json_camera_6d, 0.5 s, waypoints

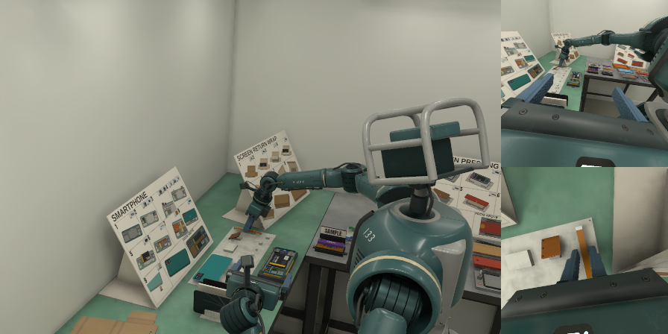R -10 220 1945, -38 81 44, 32 -33 89, 20. L 32 248 1251, 26 -24 93, 95 24 -20, 110. Base. Camera 936, 6 -93 -36
{"right": {"position": [-0.010, 0.220, 1.945], "rotation": [-0.866, -0.481, 0.138, 0.322, -0.325, 0.889], "gripper": 0.020}, "left": {"position": [0.032, 0.248, 1.251], "rotation": [0.178, -0.940, -0.292, 0.948, 0.244, -0.205], "gripper": 0.110}, "base": [0.000, 0.000, 0.000]}

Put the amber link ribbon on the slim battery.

{"right": {"position": [-0.011, 0.223, 1.945], "rotation": [-0.866, -0.481, 0.137, 0.321, -0.325, 0.889], "gripper": 0.016}, "left": {"position": [0.032, 0.248, 1.251], "rotation": [0.178, -0.940, -0.292, 0.948, 0.244, -0.205], "gripper": 0.110}, "base": [0.000, 0.000, 0.001]}
